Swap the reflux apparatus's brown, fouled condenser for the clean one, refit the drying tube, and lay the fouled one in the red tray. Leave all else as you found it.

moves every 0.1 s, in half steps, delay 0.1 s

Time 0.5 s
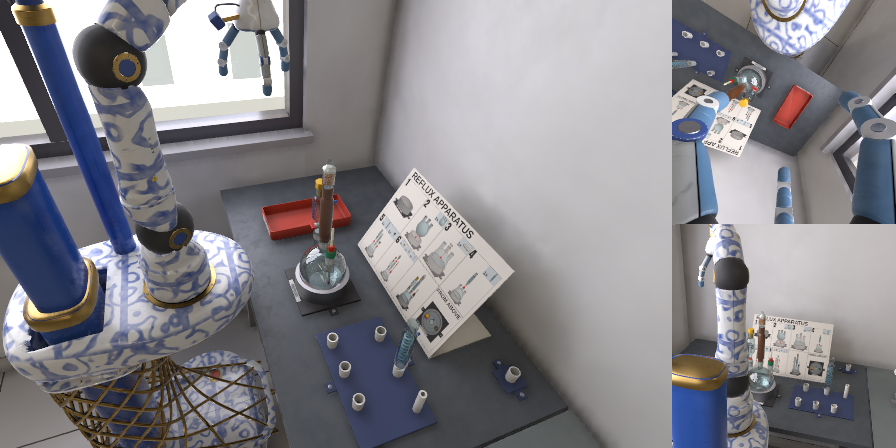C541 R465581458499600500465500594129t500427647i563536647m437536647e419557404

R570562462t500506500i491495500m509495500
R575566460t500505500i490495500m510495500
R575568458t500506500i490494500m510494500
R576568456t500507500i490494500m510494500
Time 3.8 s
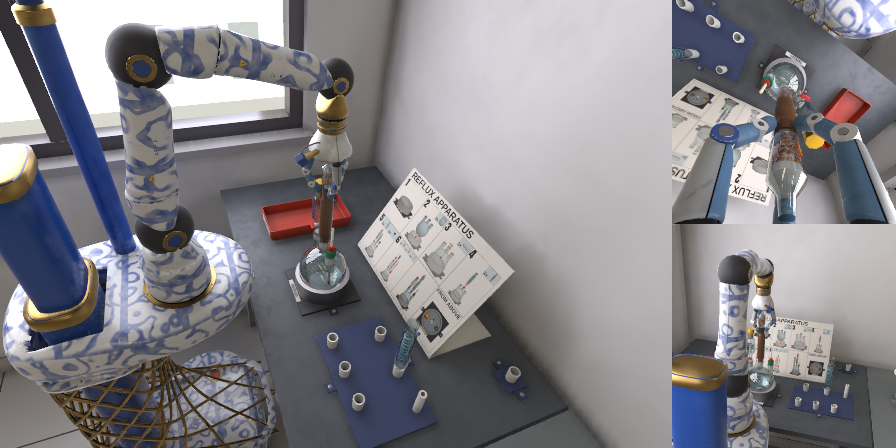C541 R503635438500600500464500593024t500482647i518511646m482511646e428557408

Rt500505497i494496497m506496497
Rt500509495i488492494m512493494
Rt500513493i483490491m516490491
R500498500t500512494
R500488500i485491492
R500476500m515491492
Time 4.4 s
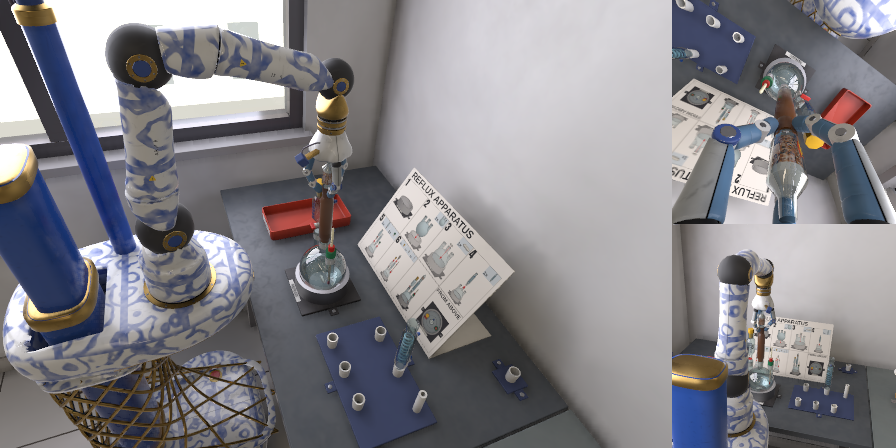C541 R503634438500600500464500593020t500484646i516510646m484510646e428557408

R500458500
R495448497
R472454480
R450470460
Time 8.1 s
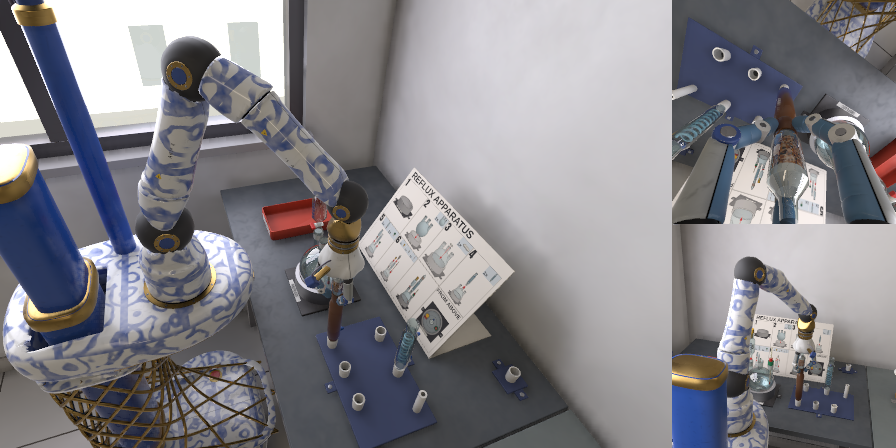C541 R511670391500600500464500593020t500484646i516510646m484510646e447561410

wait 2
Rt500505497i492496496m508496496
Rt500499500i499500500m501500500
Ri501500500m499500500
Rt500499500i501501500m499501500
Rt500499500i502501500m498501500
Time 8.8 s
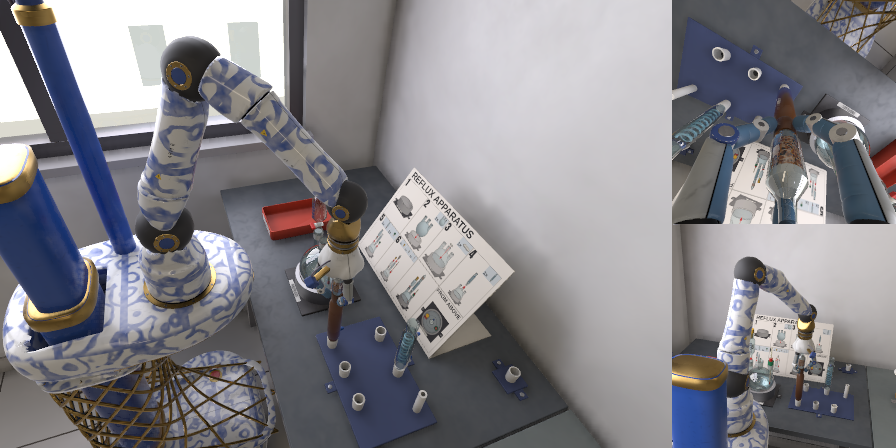C541 R511670391500600500464500593022t500482646i517510646m483510646e447561410

Rt500498500i502501500m498501500
Rt500490500i508504500m493504500
Rt500488500i508504500m492504500
hold
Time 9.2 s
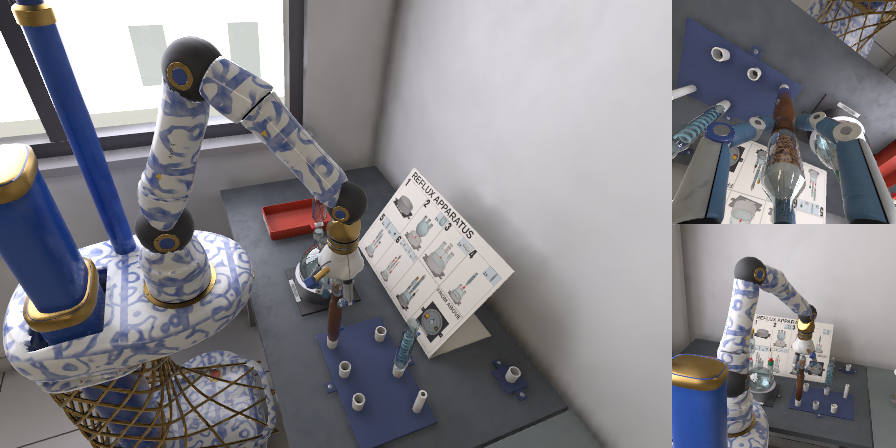C541 R511671391500600500464500593034t500476646i522513646m478513646e447561410

hold
hold
hold
Ri500500501
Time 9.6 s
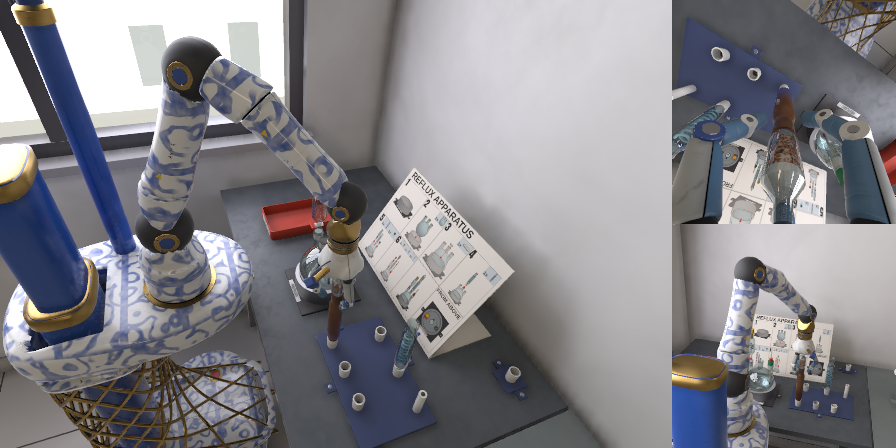C541 R511671391500600500464500593045t500469646i527515646m474515646e447561410

hold
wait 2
R500480500t500496501i503502500m496502501
R500458500
R500430500m497502500
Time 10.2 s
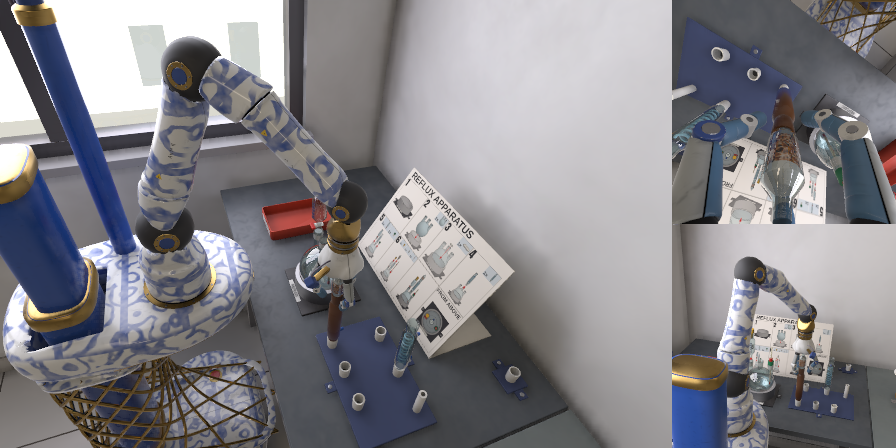C541 R511668391500600500464500593049t500467647i528516647m472516647e445560410

R501412498
R505402495
R517408492t500503500i497499500m503499500
R547440479499500502500t500504499i495498499m504498499
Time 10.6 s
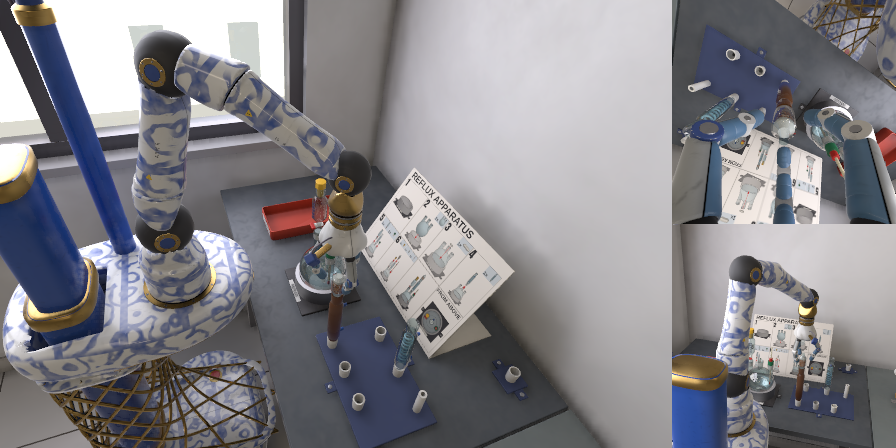C541 R512650390501600500464500593053t500466647i530517647m470517646e437558407

R577480466t500508498i490494497m509495498e582522526
R596508459t500502499i498498499m501499500e608536528
R596518457t500499501i502501501
R595520454t500497501
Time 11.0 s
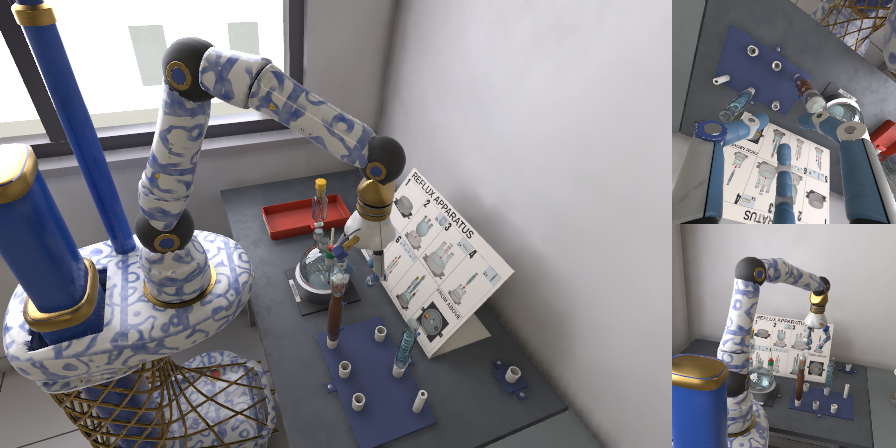C541 R525645385499600500464500593039t500472646i523513645m476514645e451562411

R594526456
R589544461
R573562467
R547576477
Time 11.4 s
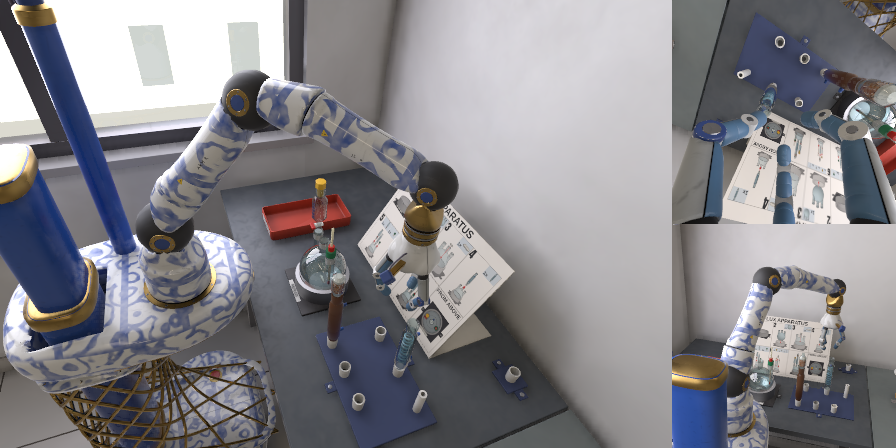C541 R544651376499600500464499593046t500469647i526515647m474515646e471574409

R524582488
R509570496
R502550499
R500526500
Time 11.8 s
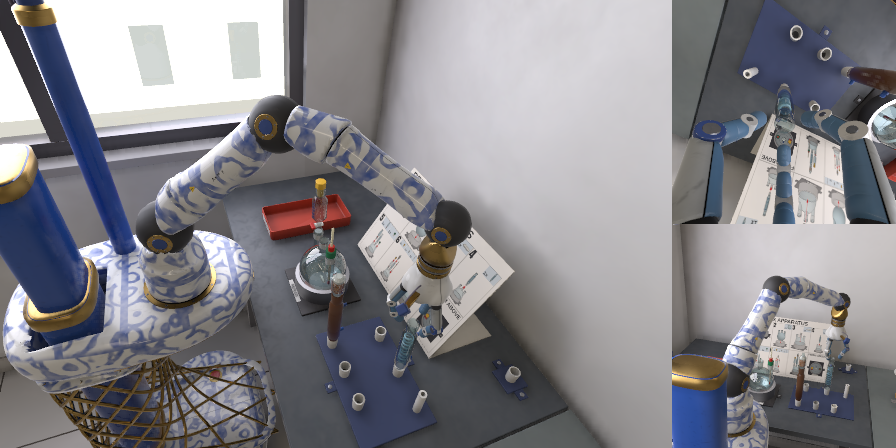C541 R550668373499600500464500593046t500469647i526515647m473515646e481582407

R500508500
hold
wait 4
R499502502t500501500i498499499m501500500
R499504504t500505499i494496498m505497499
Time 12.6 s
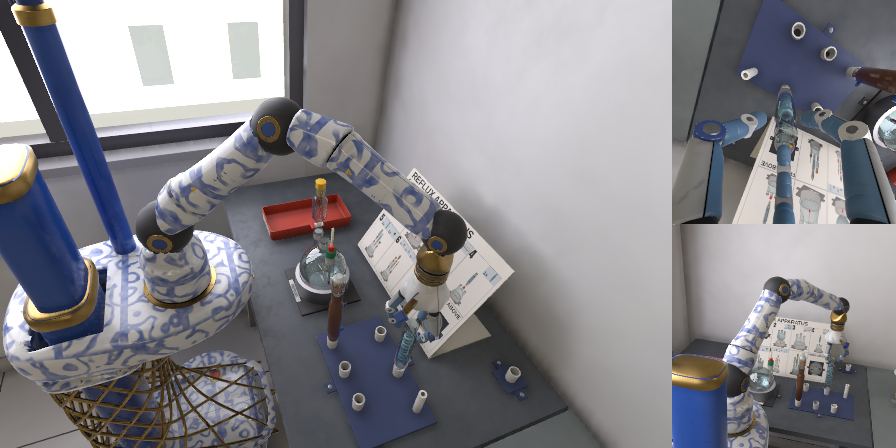C541 R550670373500600500464500593046t500469647i526515647m473515646e481582407

Rt500502500i498499500m501499500
Rt500505500i497498500m503498500
Ri497499501m503498501
Rt500505500i497498500
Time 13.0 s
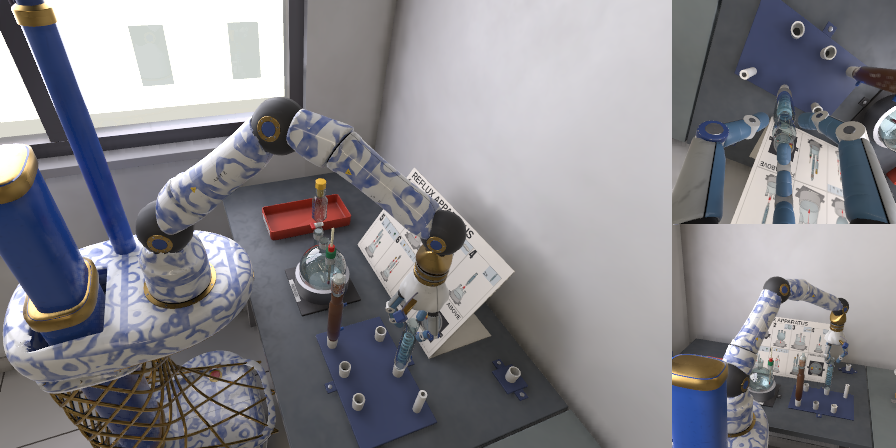C541 R550670374500600500464500593039t500472646i523513646m476514646e481582407

Rt500505500i496498500m504498500
Rt500505500i496498500m505498500
Rt500505500i496498500m505498500
Rt500505500i496498500m504497500
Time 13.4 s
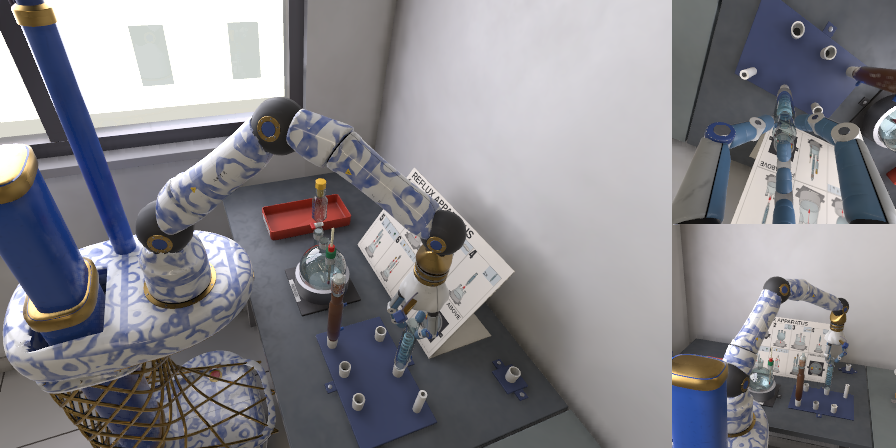C541 R550670374500600500464500593028t500479646i519511646m481511647e481582407

Rt500499500i500499500m504497500
Rm504497500
Rt500505498i495496498m504498498
Rt500511496i489494495m508496495
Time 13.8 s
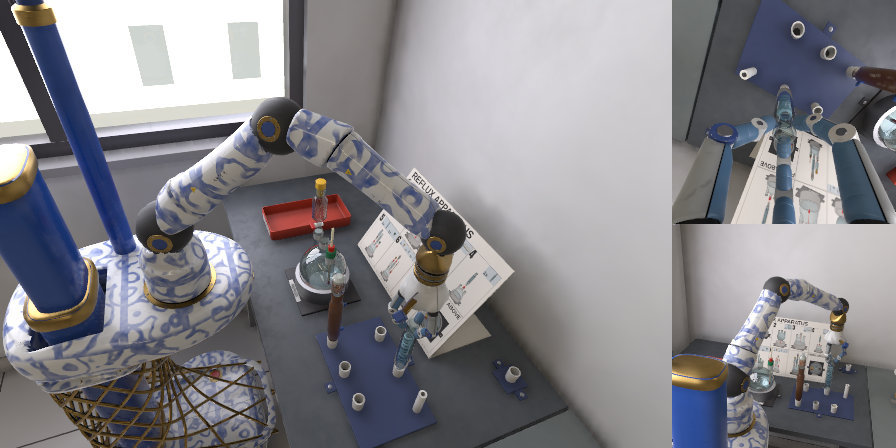C541 R550670374500600500464500593024t500479647i518510647m485509647e481582407

Rt500512496i487493494m511494494
R500498500t500510496m511493494
R500488500i488492494
R500476500
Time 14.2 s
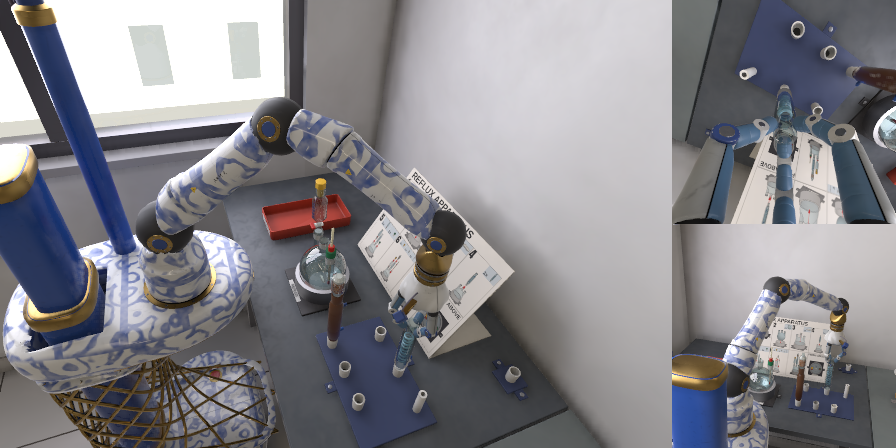C541 R550670374500600500464500593020t500482646i517510647m485509646e481582407

R498458499e492492506
R498444501
R495428511t500510496i486491493m513493493
R488418524t500511495i485490492m514492492
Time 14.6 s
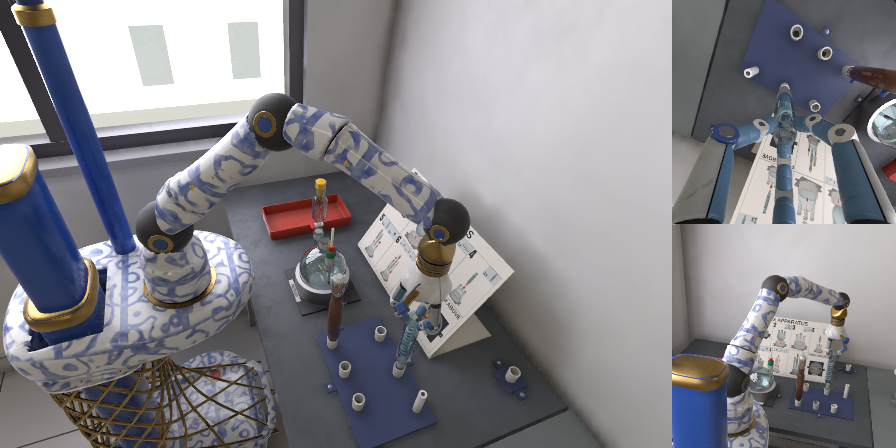C541 R550663374500600500464500593020t500482646i517510647m485509646e479580408

R472422551t500513494i483490491m516491491
R462436575
R456444588
R456448590
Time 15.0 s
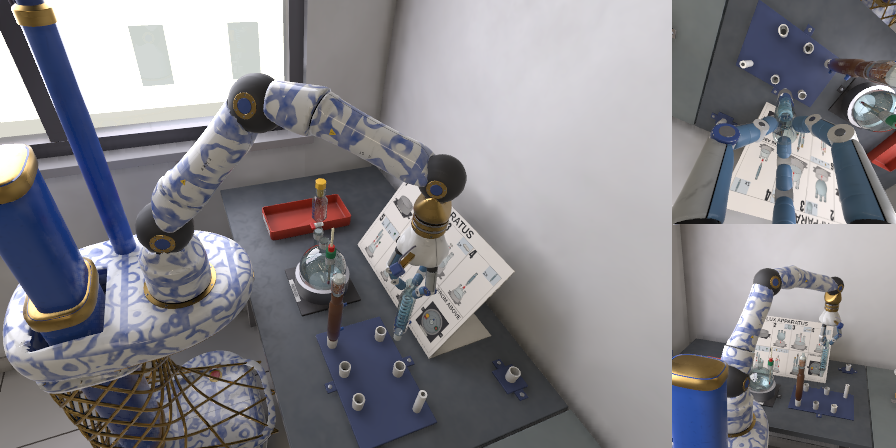C541 R545647383501600500464500593020t500482646i516510646m486508646e470572412

R453448591
R453450591
R455450592
R455450592
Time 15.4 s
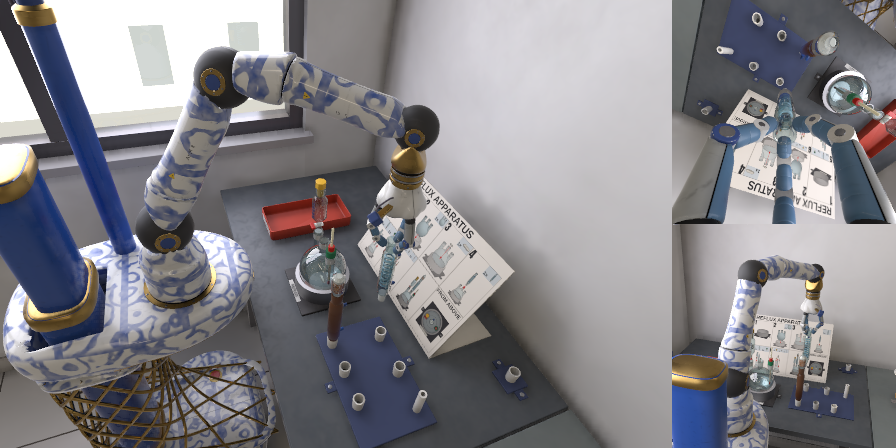C541 R535635404501600499464501593020t500482646i516510646m486508646e453564416

R453450591
R453450591
R449454592
R445460591
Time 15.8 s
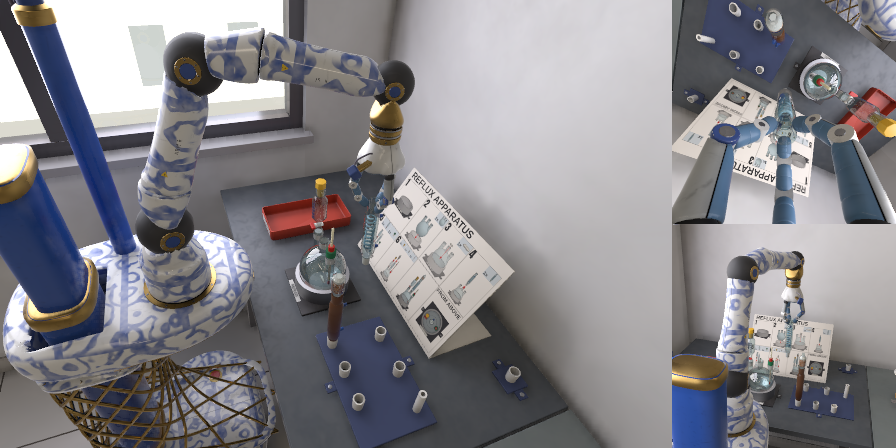C541 R526626421501600499464501593020t500482646i516510646m486508646e445561416

R433472582
R426484570
R422500536
R427512504
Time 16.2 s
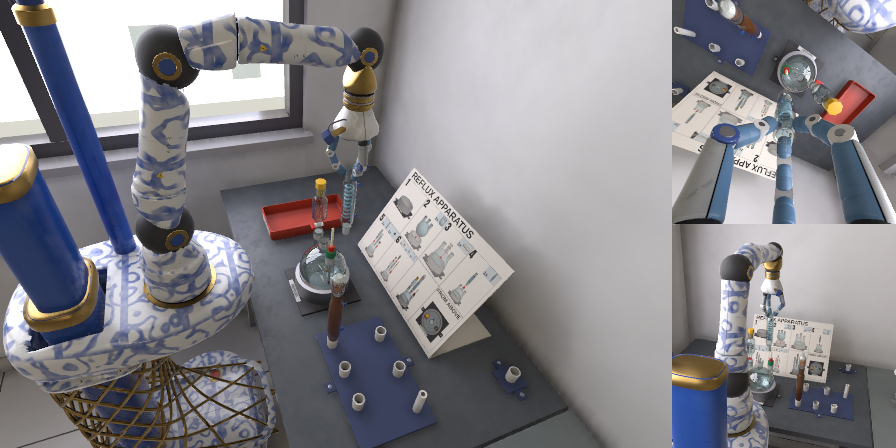C541 R513620437501600499464501593020t500482646i516510646m486508646e435558414

R453526492m516492492
R481532495
R498524501
R500508500
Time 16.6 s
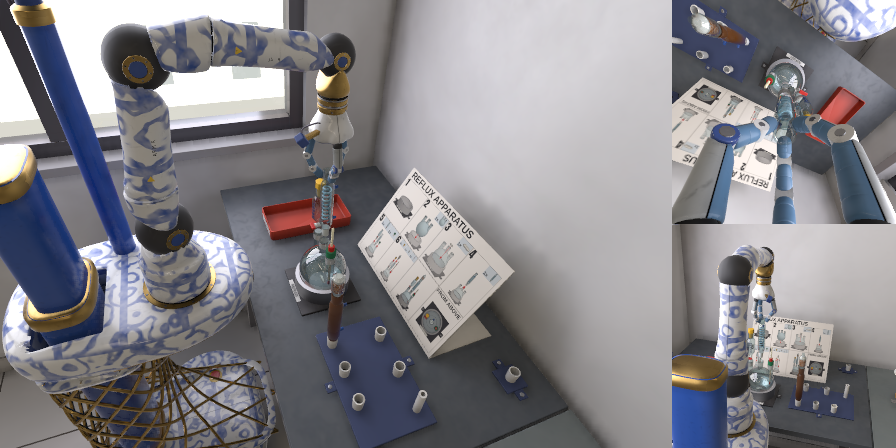C541 R503625438500600499464501593020t500483646i516510646m486509646e428557407

hold
hold
hold
hold
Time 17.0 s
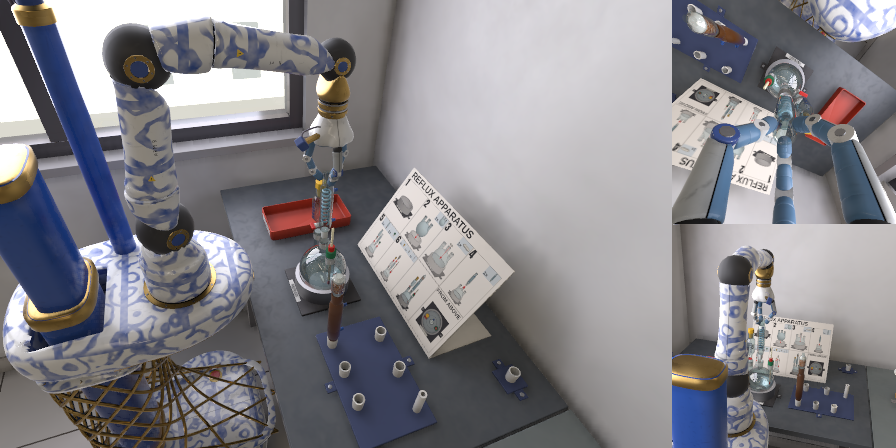C541 R503626438500600499464500593020t500483646i516510646m486509646e428557408

hold
R501502498
R501506498
R501514498
R500520500
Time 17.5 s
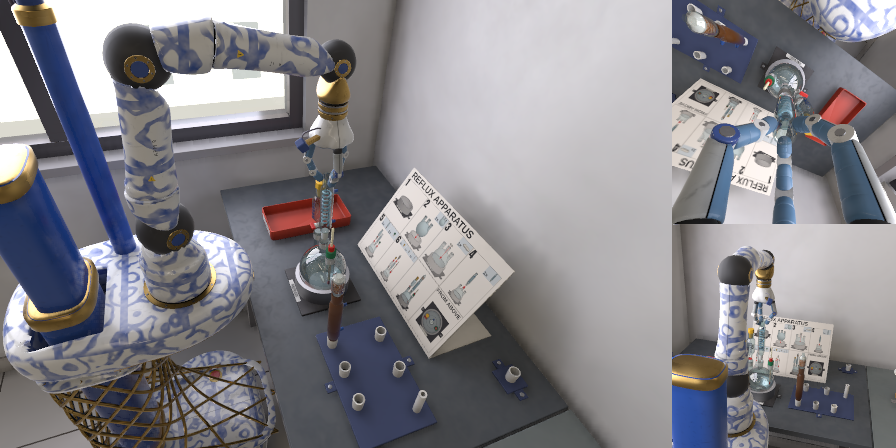C541 R503627437500600500464500593020t500483646i516510646m486509646e428557408

R500528500
R500532500
R500530500
R500522500
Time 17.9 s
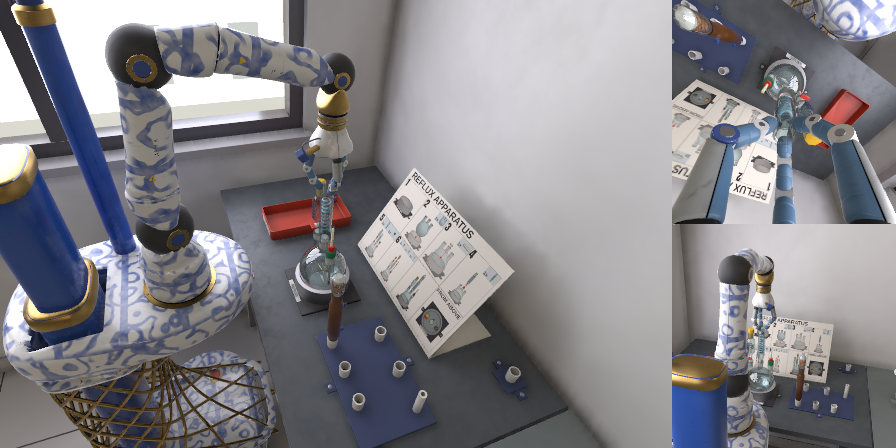C541 R503634437500600499464500593020t500483646i516510646m486509646e429557408

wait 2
Rt499513494m515493492
hold
R500500500t499510495i487492493m512495494
Rt500503498i495497498m504498498
Rt500499500i501500500m499500500
Rt500499500i501500500m499500500
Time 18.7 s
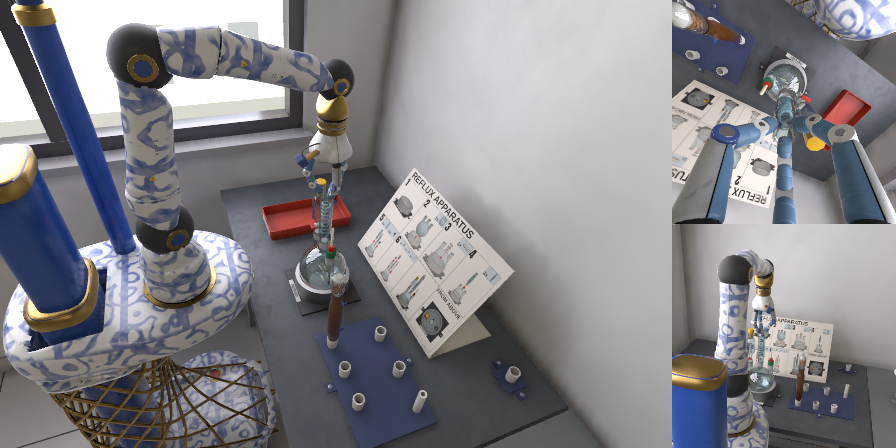C541 R503635438500600500464500593021t500482646i517511647m485509646e429557408

Rt500498500i501501500m499501500
Rt500498500i502501500m498501500
Rt500494500i505503500m494503500
Rt500491500i508504500m491505500
Rt500492500i506503500
hold
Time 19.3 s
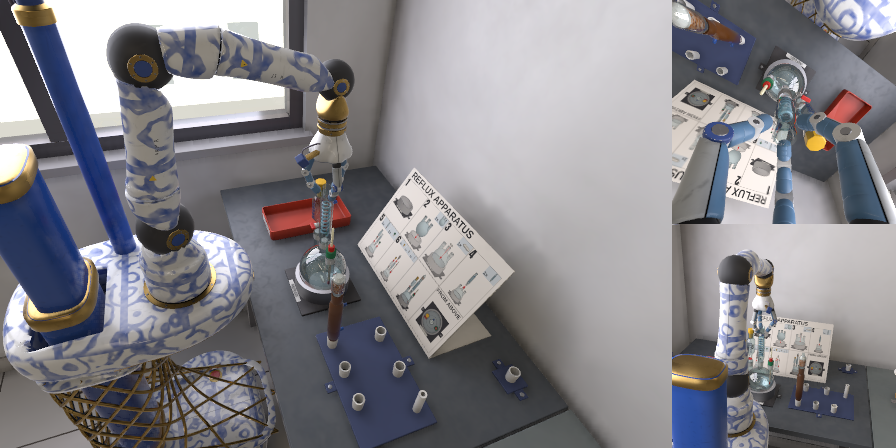C541 R503635437500600500464500593038t500473647i523515647m477513647e429557408

hold
Ri501500500
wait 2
R500478500t500499500i501500500m499501500
R501456496
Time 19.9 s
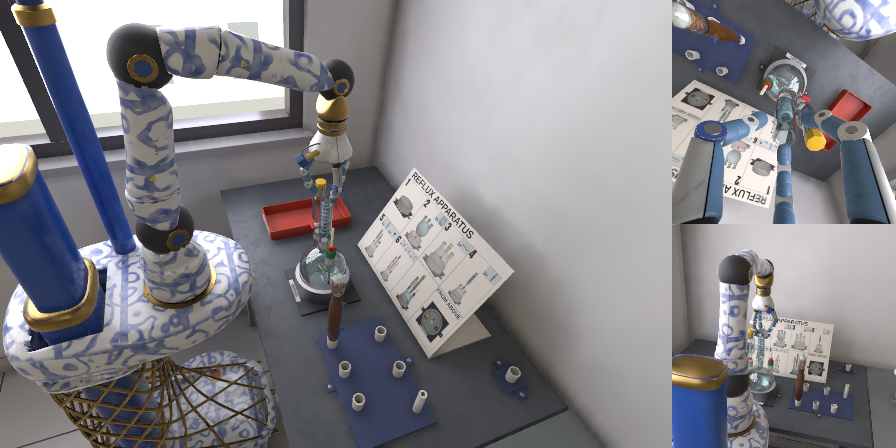C541 R503635437500600499464500593044t500470647i526515647m474515647e428557408

R504450476500508500500
R509462451500518500500
R513486425500528500500
R516508409500534500500
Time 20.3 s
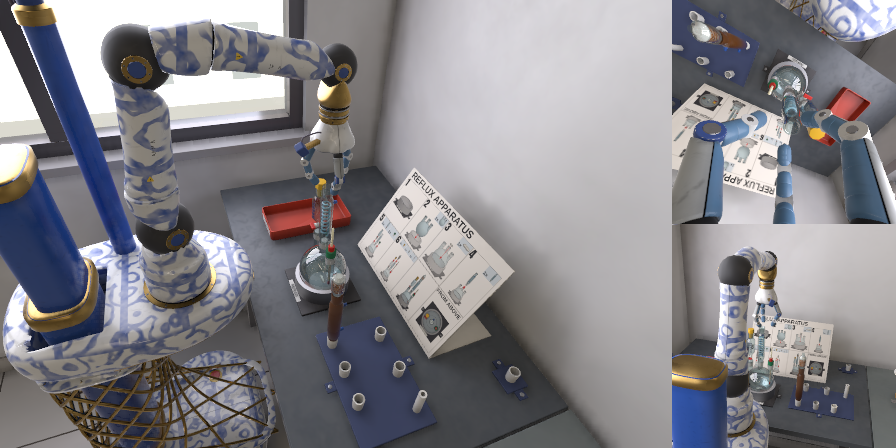C541 R504627433500600500469500595046t500469647i527515647m473516647e427557407

R518520401500538500500
R518522401500540500500
R517522403500538500500
R517524405498538499500
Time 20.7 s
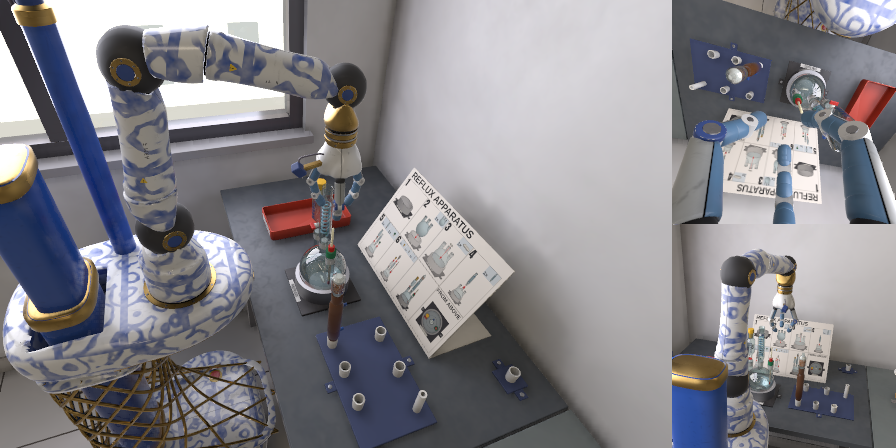C541 R507629413500600501495499600046t500469647i527515647m473516647e427557405

R516532415498538499500
R513544427498540499500
R510556445498538499500
R508570461498536499500
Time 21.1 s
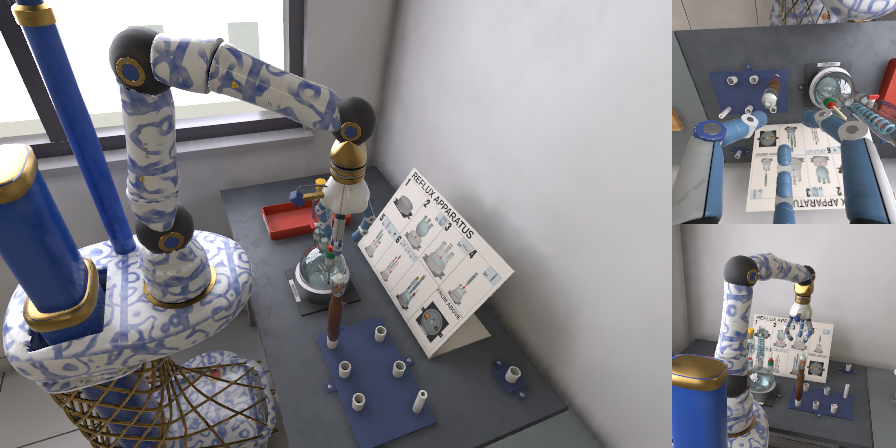C541 R511636396500600501523499597046t500469647i527515647m473516647e432557406

R506582479498530499500e536506522
R502586492500520500500e535508526
R500572500501510498500e528508520
R500550500
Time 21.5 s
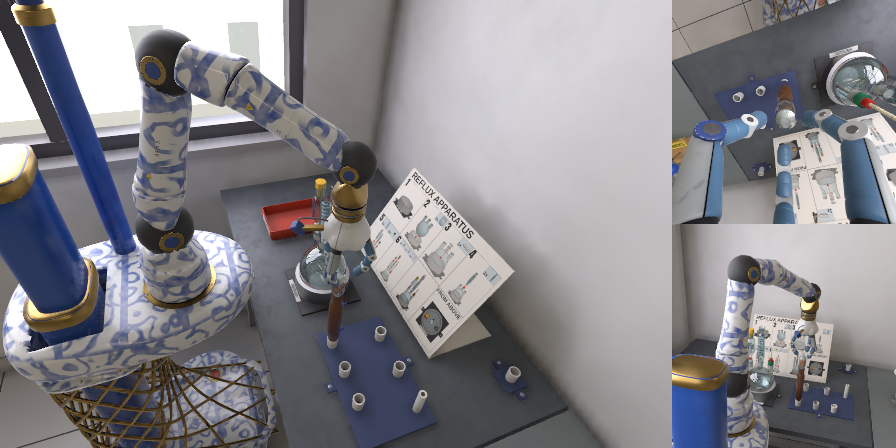C541 R512655390499600501544500590046t500469647i527515647m473516647e441559411

R500524500
R500508500
hold
hold
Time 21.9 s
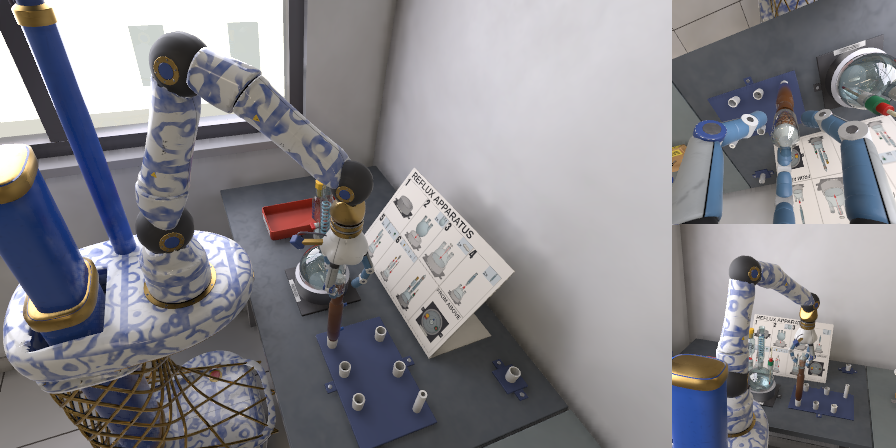C541 R512659390500600501544500590046t500469647i527515647m473516647e442560411

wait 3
R498500501t500501499i498499499m502498499
R495500503t500505499i493496498m506496498
Rt500504500i495497500m504497500
Rt500503501m503498501
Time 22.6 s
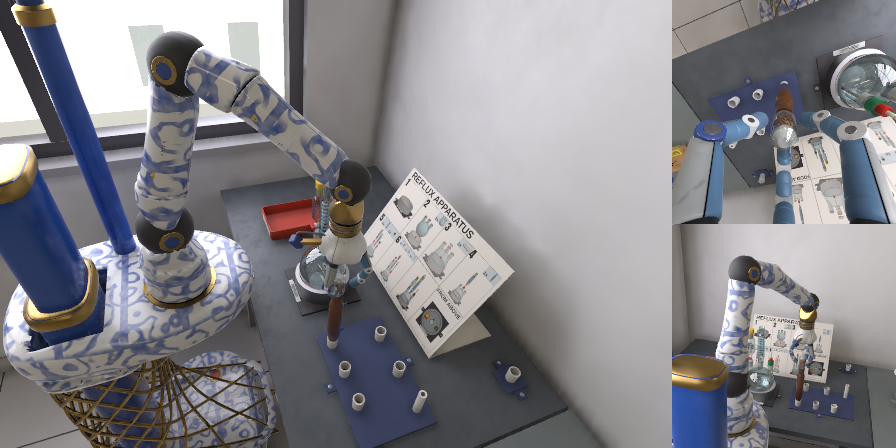C541 R511659390500600501544499590036t500473646i522513646m477513646e442560411

Rt500503501i497498501m502499501
Rt500504500i496498500m504498500
Rt500505500i495497500m504498500
Rt500505500i495497500m504498500
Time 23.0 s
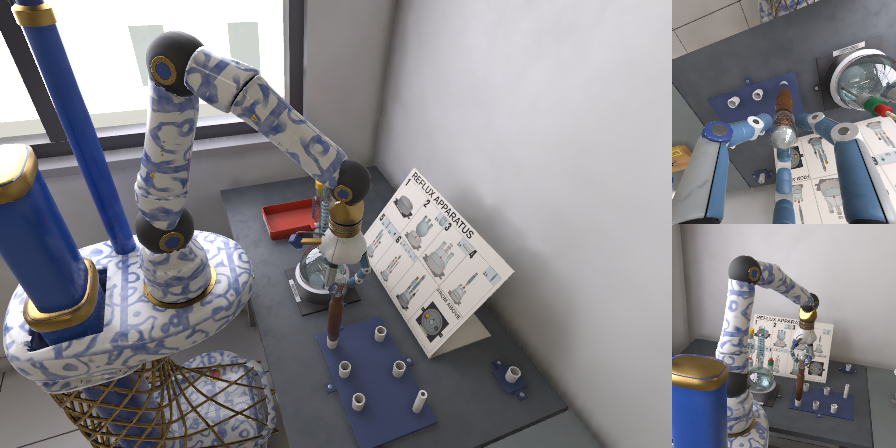C541 R511659390500600501544500590029t500477647i519511647m481511647e442560411

Rt500501500i499500500m504498500
Rt500502499i496498498m503498499
Rt500507497i491494495m508495496
Rt500510496i487492494m511493494
Rt500508496i490494495m509495495
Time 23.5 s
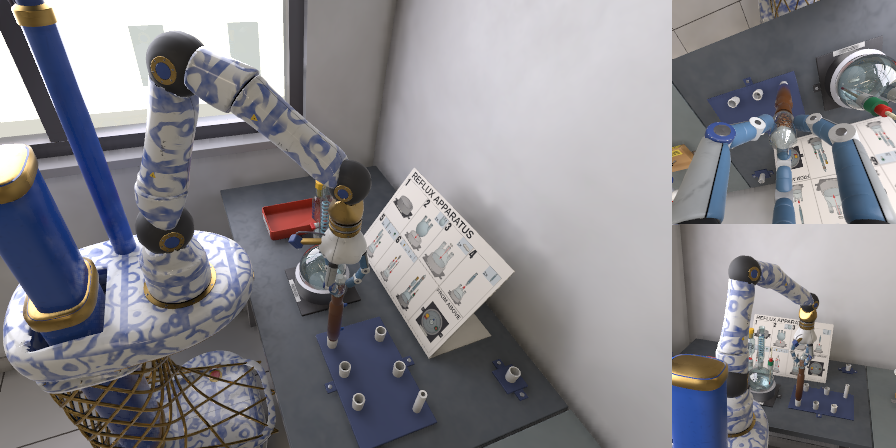C541 R511659390500600500544500590026t500478647i517510647m482510647e442560411

R500498500t500508497
R500488500
R500476500
R498460499
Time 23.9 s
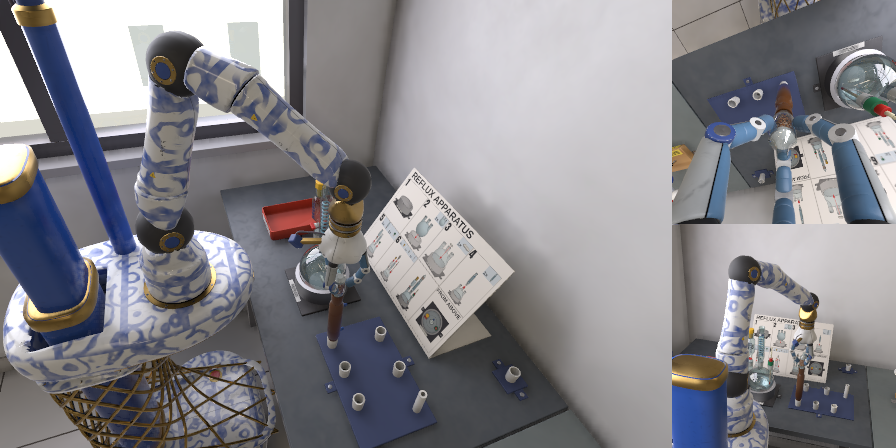C541 R511659390500600500544500590025t500478646i517510646m482510646e441559411

R499444502500502500500
R497426510500508500500
R496410522500514500500t500509496i490493495m510495495
R493404544500518500500t500510496i489492494m512494495
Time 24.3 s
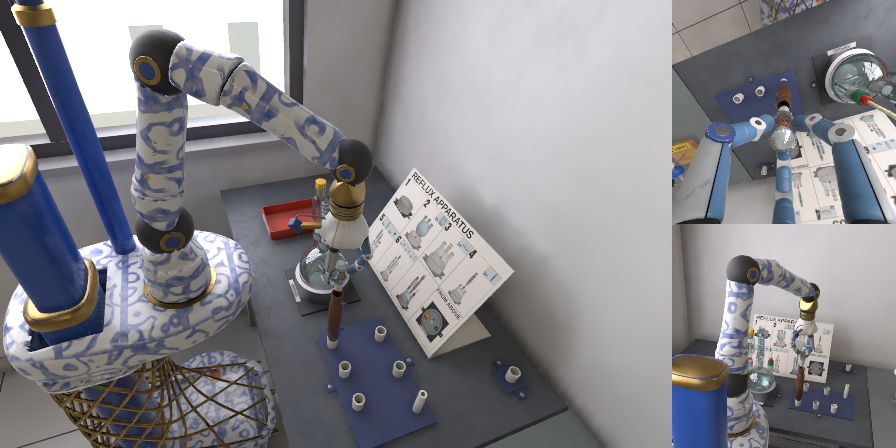C541 R511647391500600500546499589025t500479646i517510646m482510646e436558408

R490408563499520502500t500511495i487491493m513493494
R488414577499522502500
R486418583501522502500m512493494
R485418587502520501500
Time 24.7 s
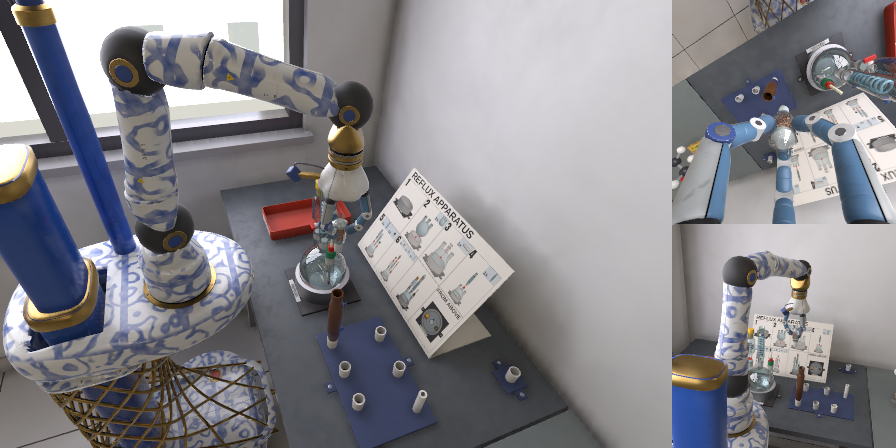C541 R509628402501600499558500581024t500479646i517510646m483510646e428557404

R485420589502518501500
R483432595501520502500
R484450601501522502500
R484480599502520501500
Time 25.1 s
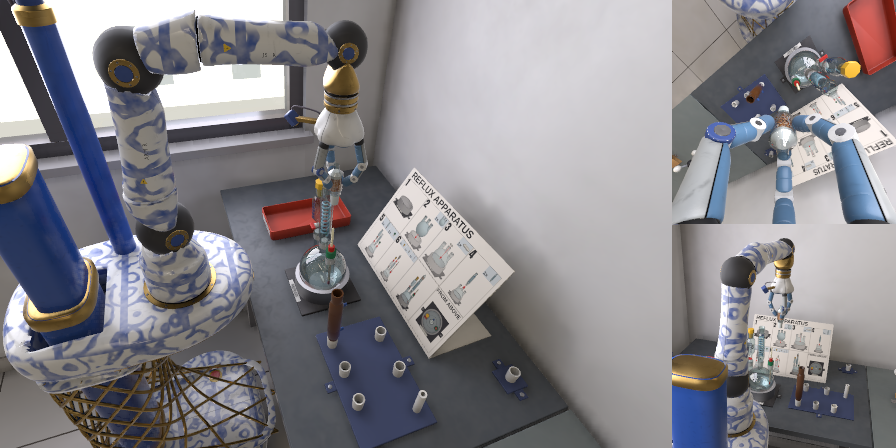C541 R506612421501600500569500572024t500479646i517510646m483510646e426557404

R486510585502516501500
R491532551
R496538522
R499526504
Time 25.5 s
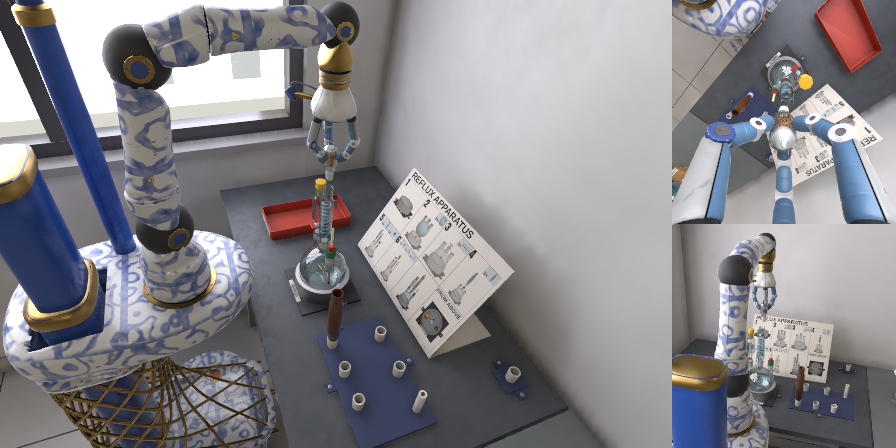C541 R503612437500600499577500564024t500479646i517510646m483510646e428557407

R500508500500500500500
Rt500509496i489492494m510494495
Rt500507497i491494495m508495496
hold
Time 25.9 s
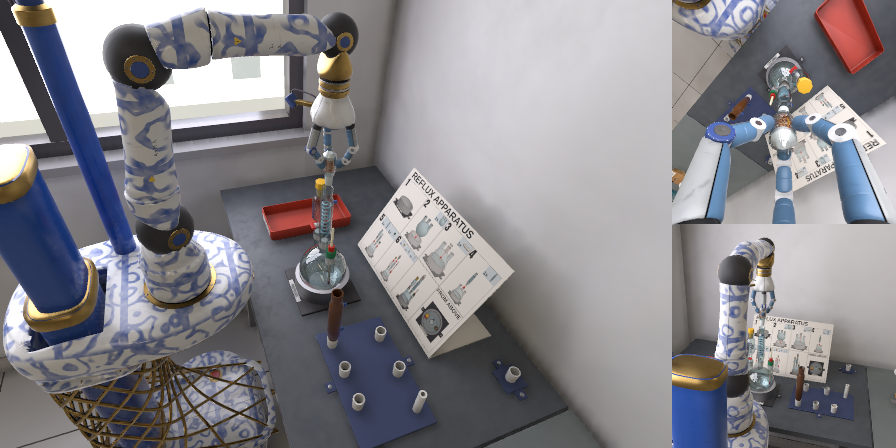C541 R503616438500600500577500564025t500479646i517510646m483510646e428557407

Rt500508497i491494496
hold
hold
R498502499
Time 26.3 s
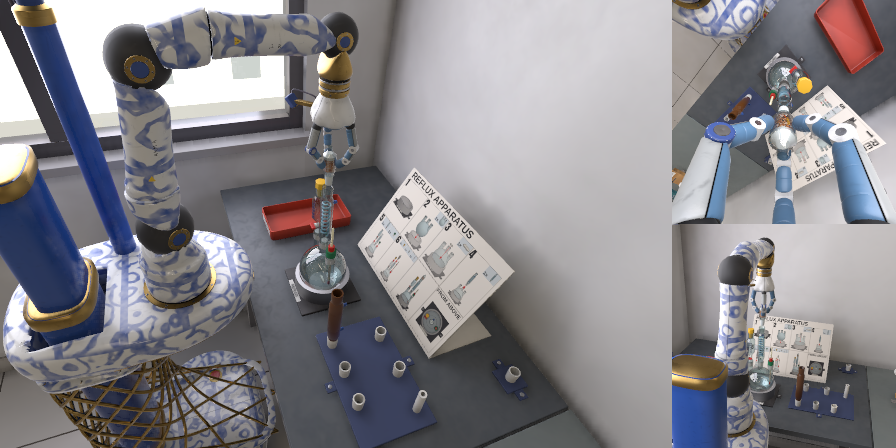C541 R503616438500600500577500564025t500478646i517510646m483510646e428557407

R498506501
R498514501
R500520500
R500528500
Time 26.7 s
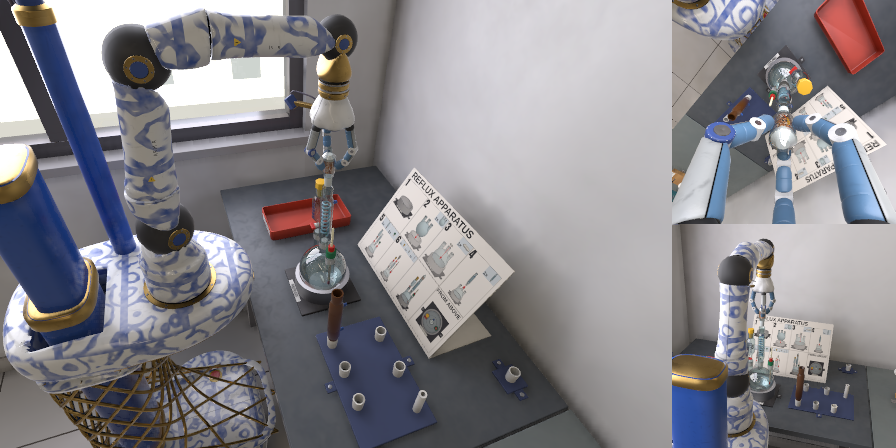C541 R503617438500600500577500564025t500478646i517510646m483510646e427557407

R500532500
R500530500
R501522498t500509497i490492495m509494496
Rt500508497i491493496m508495497
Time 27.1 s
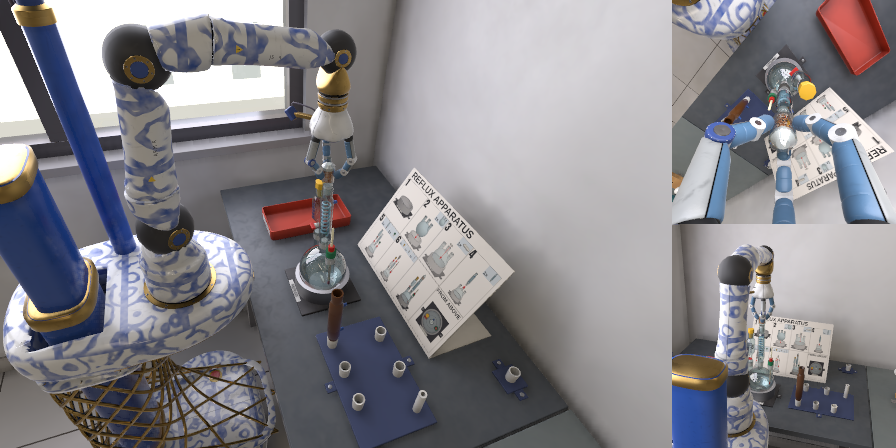C541 R503624438500600500577500564025t500478646i517510646m483510646e428557407

hold
Rt500509497i490493495m509494496
Rt500510496i488492494m511493495
Rt500508497i491493495m509494496
Rt500503499i497498499m503498499
Rt500499500i501500500m499500500
Rt500499500i501501500m499501500
Rt500498500i502501500m498501500
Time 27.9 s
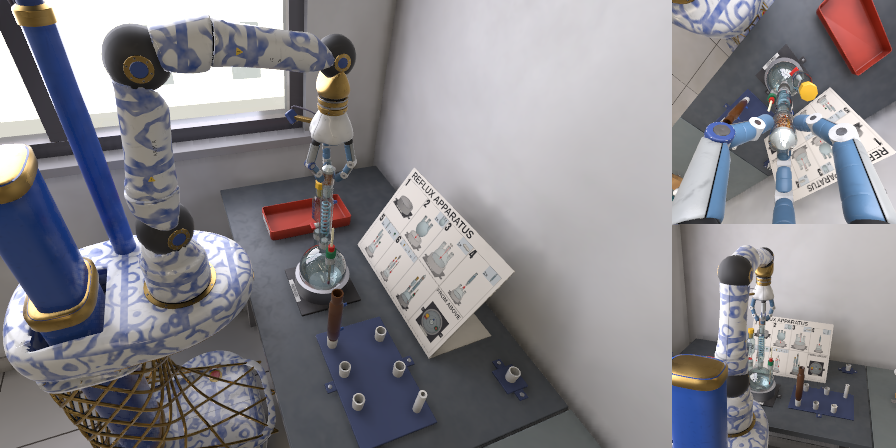C541 R503624438500600500577500564028t500477647i518511647m481511646e428557407

R500502500t500498500i502501500m498501500
Rt500494500i506503500m495503500
Ri506504500m494503500
Rt500496500i505503500
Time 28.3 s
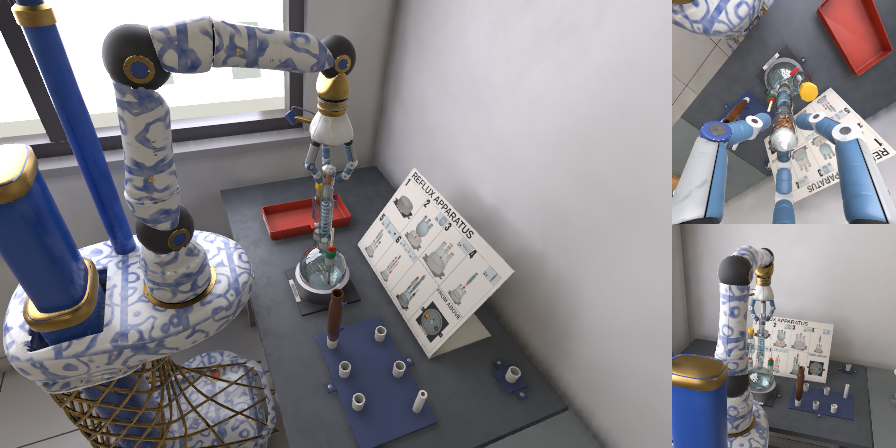C541 R503625438500600500577500564038t500472647i523513647m477513646e428557407

hold
Rm499501500
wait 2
R500478500t500496500i504502500m496502500
R500454500t500497500i502501500m498501500
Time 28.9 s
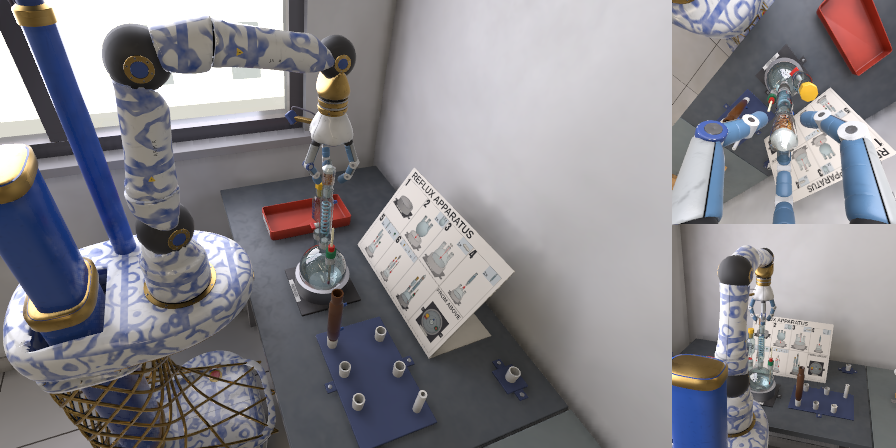C541 R503624438500600500577500564044t500470647i526515647m474515647e428557407

R500430494502500501500t500493500i506504500m493504500
R502420484504502501500t500489500i510506500m490506500
R506442462515506504500t500486500i513507500m487507500
R507476442527512509500
